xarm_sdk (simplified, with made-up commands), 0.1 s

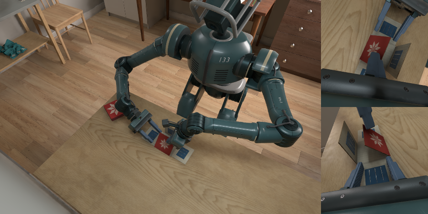R 454 -92 16, 8 87 -48, 100 -9 1, 55. L 468 -5 64, 7 -47 -88, -99 -17 1, 0. Base. Camera 884 242 878, -53 -36 -77, -53 85 -3
right.set_servo_cartesian([454.0, -91.6, 16.1, 179.4, -61.4, 85.4])
right.set_gripper_position(421)
left.set_servo_cartesian([467.8, -4.7, 64.1, 179.4, -28.6, -79.9])
left.set_gripper_position(0)
base.move(0.0, 0.0, 0.0)

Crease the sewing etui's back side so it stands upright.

right.set_servo_cartesian([453.1, -92.1, 7.7, 179.4, -60.2, 85.5])
left.set_servo_cartesian([470.3, 8.7, 66.6, 178.4, -27.1, -70.8])
left.set_gripper_position(2)
base.move(-0.1, -0.1, 0.0)
